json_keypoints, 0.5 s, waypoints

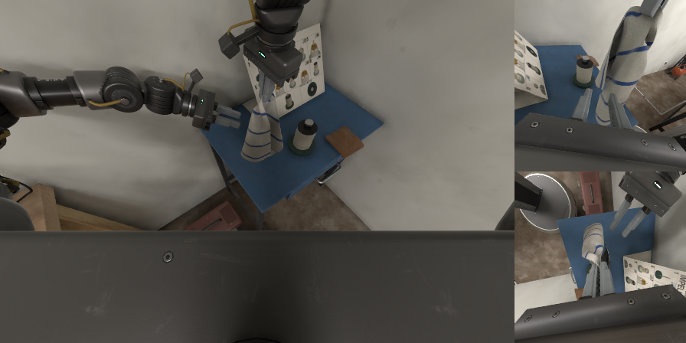R 472 -19 1161, 12 8 -99, 75 65 14, 3. L 510 65 1042, 2 -91 -42, -100 -2 0, 31. Base. Head 0 62. Camera 115 0 1440, 47 0 -88, 0 -100 0
{"right": {"points": [458.2, -28.4, 1279.6, 463.9, -26.6, 1159.2, 481.1, -11.8, 1162.4]}, "left": {"points": [507.1, 174.0, 1093.4, 484.3, 64.8, 1042.5, 534.9, 66.0, 1042.4]}, "base": [0.0, 0.0, 0.000], "head": [-0.001, 1.081]}

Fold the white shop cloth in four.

{"right": {"points": [458.2, -28.6, 1279.6, 463.7, -26.9, 1159.2, 481.3, -11.8, 1162.5]}, "left": {"points": [519.8, 137.6, 1073.2, 485.9, 31.2, 1022.4, 536.4, 27.3, 1022.1]}}
